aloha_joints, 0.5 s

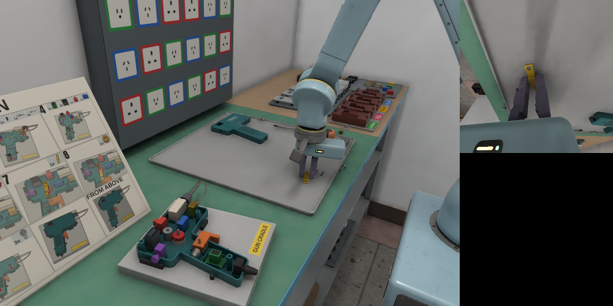R joints 1 27 4 136 -12 21 76, 410 18 19, 0 0 -100, 95 32 0, 11. Torso joints 411. Base. Camera 200 674 414, 48 -75 -46, -84 -55 1
[0.013, 0.464, 0.077, 2.369, -0.206, 0.359, 1.319, 0.16, 0.411, 0.000, 0.000, 0.000]

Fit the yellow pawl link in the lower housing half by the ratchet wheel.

[0.019, 0.427, 0.087, 2.360, -0.211, 0.413, 1.295, 0.11, 0.411, 0.000, 0.000, 0.000]
